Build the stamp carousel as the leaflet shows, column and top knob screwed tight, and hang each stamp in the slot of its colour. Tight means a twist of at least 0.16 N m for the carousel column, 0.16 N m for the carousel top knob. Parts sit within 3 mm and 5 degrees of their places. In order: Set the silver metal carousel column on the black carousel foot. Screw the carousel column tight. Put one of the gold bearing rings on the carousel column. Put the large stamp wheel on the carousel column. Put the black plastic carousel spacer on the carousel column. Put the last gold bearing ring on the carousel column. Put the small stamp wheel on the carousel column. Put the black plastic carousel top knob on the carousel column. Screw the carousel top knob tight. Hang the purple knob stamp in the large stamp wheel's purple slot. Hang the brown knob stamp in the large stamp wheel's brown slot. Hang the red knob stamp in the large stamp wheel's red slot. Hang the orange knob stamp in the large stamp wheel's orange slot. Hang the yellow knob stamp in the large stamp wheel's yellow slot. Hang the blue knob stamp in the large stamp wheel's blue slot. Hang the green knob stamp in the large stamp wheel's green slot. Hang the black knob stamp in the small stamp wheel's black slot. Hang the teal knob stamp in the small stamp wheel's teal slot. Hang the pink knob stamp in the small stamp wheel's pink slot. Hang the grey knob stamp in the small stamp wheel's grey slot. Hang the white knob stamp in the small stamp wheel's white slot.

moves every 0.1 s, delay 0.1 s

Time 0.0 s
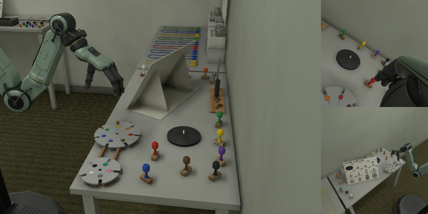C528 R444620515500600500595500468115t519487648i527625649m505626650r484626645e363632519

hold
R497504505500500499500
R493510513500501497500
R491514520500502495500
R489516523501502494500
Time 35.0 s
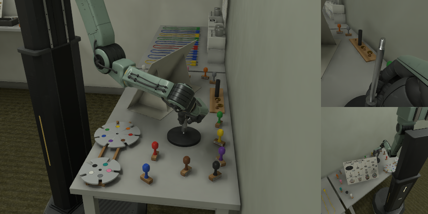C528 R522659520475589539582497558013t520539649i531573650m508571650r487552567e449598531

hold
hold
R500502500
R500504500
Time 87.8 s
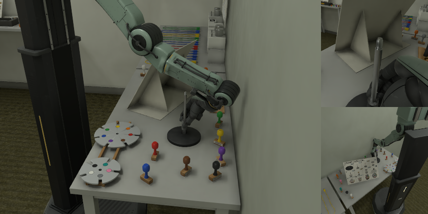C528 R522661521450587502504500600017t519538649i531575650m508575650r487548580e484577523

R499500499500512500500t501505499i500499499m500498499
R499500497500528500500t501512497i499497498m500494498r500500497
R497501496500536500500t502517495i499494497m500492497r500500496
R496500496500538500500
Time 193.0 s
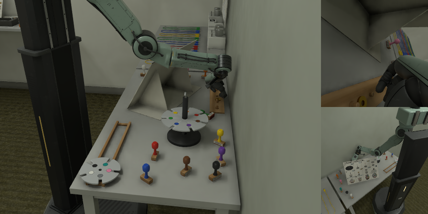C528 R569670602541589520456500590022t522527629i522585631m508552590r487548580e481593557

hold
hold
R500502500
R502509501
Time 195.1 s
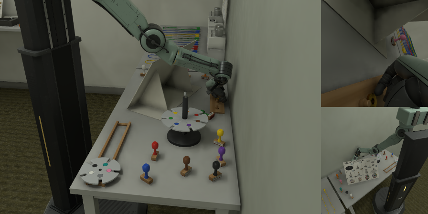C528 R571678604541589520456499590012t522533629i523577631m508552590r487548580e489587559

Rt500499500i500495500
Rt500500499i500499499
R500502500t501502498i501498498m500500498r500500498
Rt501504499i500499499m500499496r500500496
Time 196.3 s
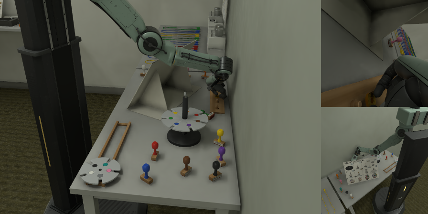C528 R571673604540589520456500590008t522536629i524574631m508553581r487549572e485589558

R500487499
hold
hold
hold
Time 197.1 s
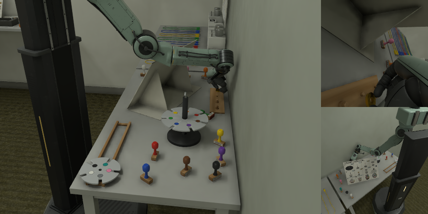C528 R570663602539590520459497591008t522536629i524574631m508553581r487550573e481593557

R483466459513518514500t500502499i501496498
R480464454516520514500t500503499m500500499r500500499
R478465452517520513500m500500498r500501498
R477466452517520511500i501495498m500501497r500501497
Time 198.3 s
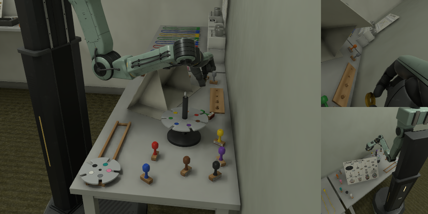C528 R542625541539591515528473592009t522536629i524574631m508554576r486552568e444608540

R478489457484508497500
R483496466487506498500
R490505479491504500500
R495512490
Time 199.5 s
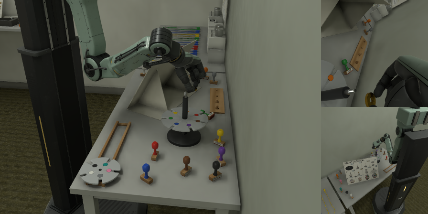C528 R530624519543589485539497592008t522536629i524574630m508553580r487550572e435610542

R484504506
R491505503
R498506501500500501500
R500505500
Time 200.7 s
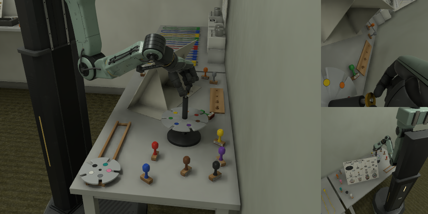C528 R524629521542590487538496592008t522536629i524574630m508553582r487550573e430611546

hold
R500502500
R500504500
R500505500
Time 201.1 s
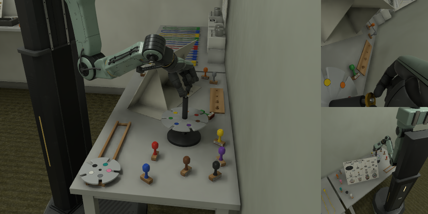C528 R524630521542590487538496592008t522536629i524574630m508553582r487550573e430611546

R500504500
R500504500
R500503500
R500502500
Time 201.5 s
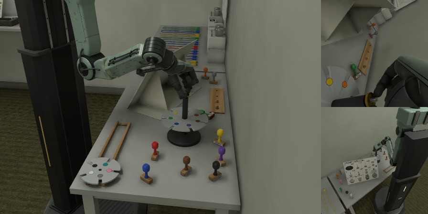C528 R524632521542590487538496592008t522536629i524574630m508553582r487550573e429611547

hold
hold
hold
R500501500
R500503500
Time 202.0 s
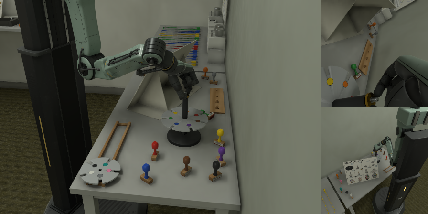C528 R524632521542590487538496592008t522536629i524574630m508553582r487550573e429611547

R500503500
R500502500
hold
hold
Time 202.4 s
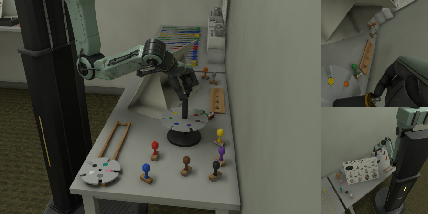C528 R524633521542590487538496592008t522536629i524574630m508553582r487550573e428611547

hold
Rt500501500i500499500
Rt499500500i500499500
Rt500499500i500501500
hold
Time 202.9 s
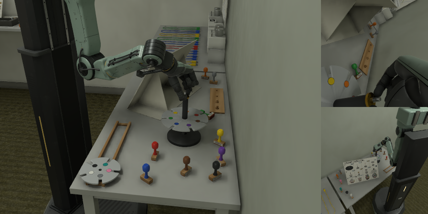C528 R524633521542590487538496592008t522536629i524574631m508553582r487550573e428611547

Rt501498500i500502500
Rt500495500i499506500m500500504r500499503
Rt500493500i499509500m500500505r500499505
Rt500491502i499511500m500500505r500499505
Rt500495500i499507500m500500503r500500504
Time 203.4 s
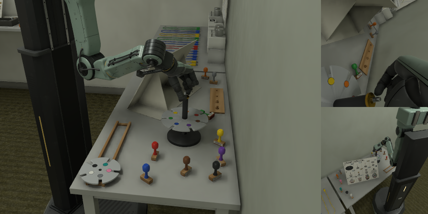C528 R524633521542590487538496592017t522530629i523580631m508553586r487549575e428611547

Rt500498499m500500502
hold
Rm500500501
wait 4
R500498500
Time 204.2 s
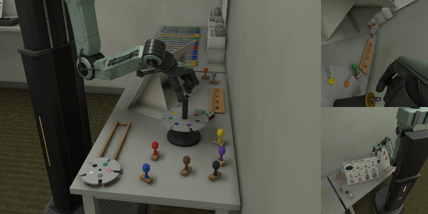C528 R524633521542590487538496592025t522525629i522587631m508553589r487549579e428611547

R502495499
R502494499
hold
hold
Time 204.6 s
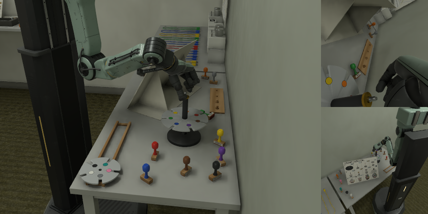C528 R524632521542590487538496592025t522525629i522587631m508553589r487549579e429611547

R500500500
hold
R500498500
R500491500e500491500
R500483500e500482500
R500477500e500478500
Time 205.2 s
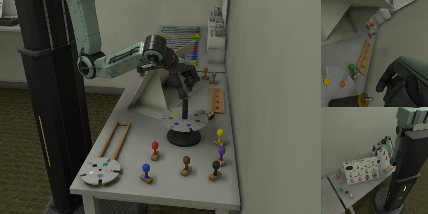C528 R524629521542590487538496592025t522525629i522587631m508553589r487549579e430610546

R500476500e501479499
R500478500e501480499
R500485500e499481501
R500493500e498487501
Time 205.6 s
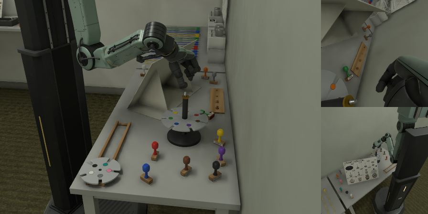C528 R524619521542590487538496592025t522525629i522587631m508553589r487549579e430600546

hold
hold
hold
hold
hold
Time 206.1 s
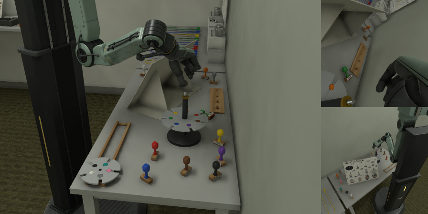C528 R524618521542590487538496592025t522525629i522587631m508553589r487549579e429597547

B492500500
B480500500
B472500500
B474500500
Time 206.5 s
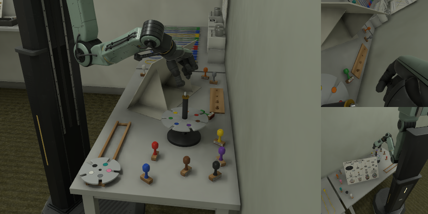C528 R521618523542590487538496592025t522525629i522587631m508553589r487549579e426597549

B484500500
hold
hold
hold
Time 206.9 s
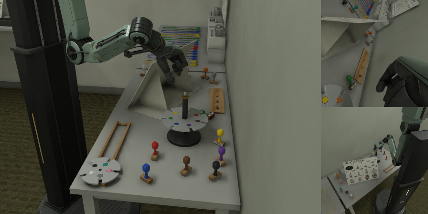C528 R514618527542590486538496592025t522525629i522587631m508553589r487549579e419597553

hold
hold
hold
hold
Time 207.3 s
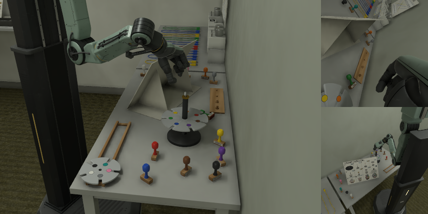C528 R515618527542590487538496592025t522525629i522587631m508553589r487549579e420597552

hold
hold
hold
Rt500498503i500505502m500500502r500500501
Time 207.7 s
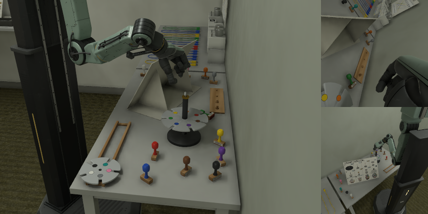C528 R515618526542590487538496592025t522525629i522587631m508553589r487549579e420597552

Rt500484513i499522505m499507516r500500510
Rt500462516i501544505m497539542r498518539
Rt497445503i504552497m497582540r495567553
Rt495450487i506540493m499588519r497597533
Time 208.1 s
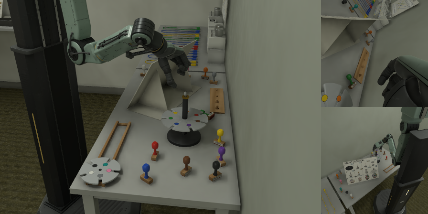C528 R515618526542590487538496592078t522499645i522620637m506573623r485555607e420597552

Rt497468481i505525489r500579506
Rt500486488i502512494m500524493r501545488
Rm500511495r501518491
Rt501498497
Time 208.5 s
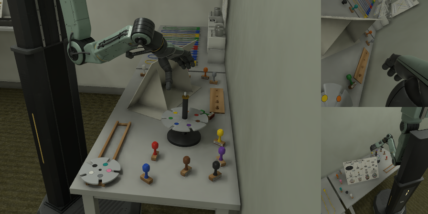C528 R515618527542590487538496592115t519457628i527655626m505650630r484650626e420597552

Rt500500499i500499501m500502500r500501500
R502495496500502500500t500504502i500495504m500496505r500495505
R504488490500505501500t500507507i500492507m500492508r500492508
R494494480501513503500t500510509i500490509m500490509r500490509
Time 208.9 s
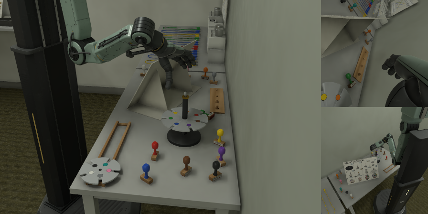C528 R515616525541590486540496591115t519459628i527652629m505652631r484652627e420597552

R478507471503523505500t500512509i500489510m500494505r500495505
R465517467504529506500t500504503i500495504m500494504r500494504
R460521467504530506500t500501501i500495503m500496503r500496503
R459523468505530506500
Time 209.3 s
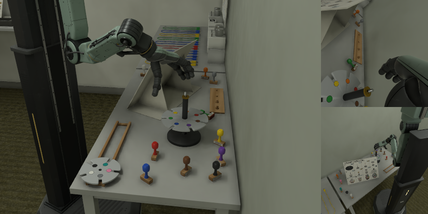C528 R504620512528594478570496572115t519469637i527642638m505643638r484643634e416597555

R460524467505531505500t500500501i500498502m500498502
R461525465505531505500t500501501
R460524465506531504500t500502501
R458524466506531503500t500503501
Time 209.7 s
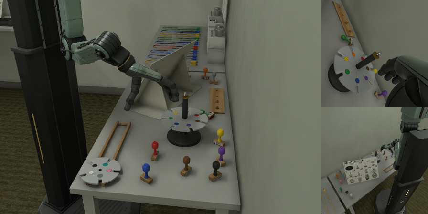C528 R486631497511597479595496532115t519470638i527640640m505640641r484641636e409597564

R458524465506530503500t500501500i500499500
R458524465506530502500t500499499i500501499m500501499
R459524465506531501500t500501501i500501500m500500499
R458525465507531501500t500501501
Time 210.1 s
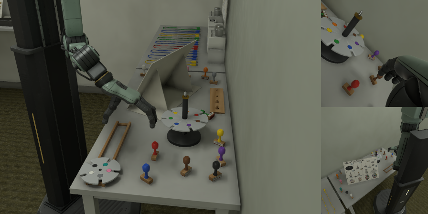C528 R467641482501599488599497486115t520471638i527640640m505640641r484641636e409597568

R458525464507530500500m500500501
R462526467505527499500i500499500m500500501
R467528473504523499500
R478527483502516500500
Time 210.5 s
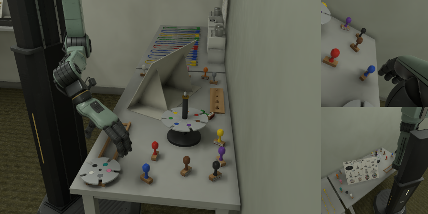C528 R450653468500600499584499446115t520472639i527640640m505640641r484641636e412597566

R490524492500507500500
R498516498499502501500
R500506500
hold
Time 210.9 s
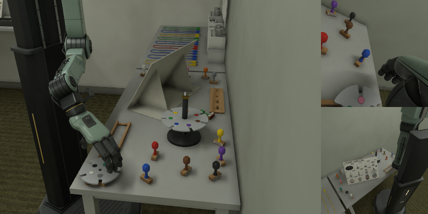C528 R446661464500600500578500437115t519472639i527639640m505640641r484641636e412597564

hold
R500515501
R500529501
R500531501
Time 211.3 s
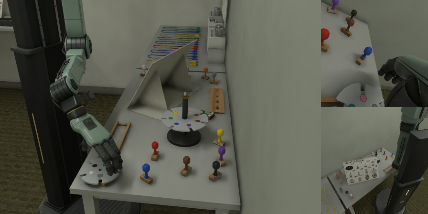C528 R446666465500600500578500437115t519472639i527639640m505640641r484641636e412597565

R500524500
R500517501
R500511501
R500506500
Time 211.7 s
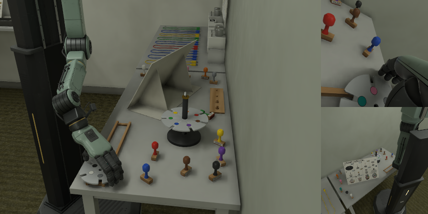C528 R446675465500600500578500437115t519472639i527639640m505640641r484641636e412597563

hold
R500501499
hold
R500500500
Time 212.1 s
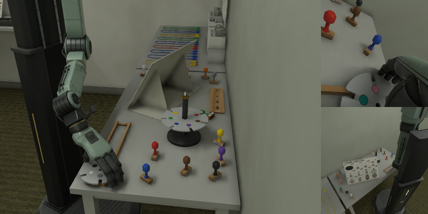C528 R446677464500600500578500437115t519472639i527639640m505640641r484641636e412597562

hold
Rt500502501i500499501m500498501r500498501
Rt500506504i500495504m500494504r500495504
Rt500509506i500492506m500491506r500492506
Rt500511506i500489506m500489506r500490507
Rt500508504i500489506m500489505r500489506
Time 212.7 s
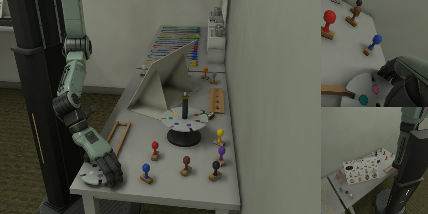C528 R446677465500600500578500437115t519475641i527637642m505636644r484638639e412597562

Rt500495496i500498501m500488503r500489503
Rt500499498i500497501m500500499r500495501
Rt500512504i500494502m500502499
Rt500522507i500494501m500503499
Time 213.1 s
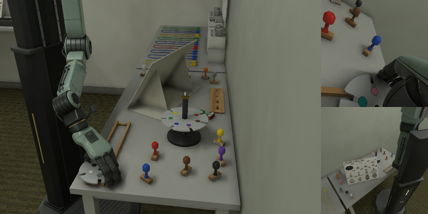C528 R446676464500600499578499437115t519475641i527629647m505626649r484624645e412597563

Rt501524508i500493502m500497501
R500501501t501520506i499492502
R500499500i499490503
R500494500
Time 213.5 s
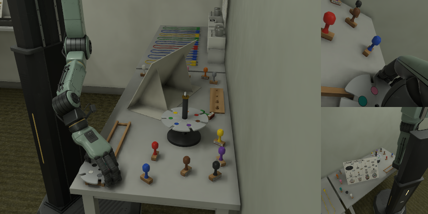C528 R446676465501600499578499437115t519480645i528631647m505628648r484625645e412597563

R500486500
R500479500t500519504i499494501r500498501
R500472500t500517504i500494502m500494502r500496501
R500470500t500510503i500494501m500490502r500497501
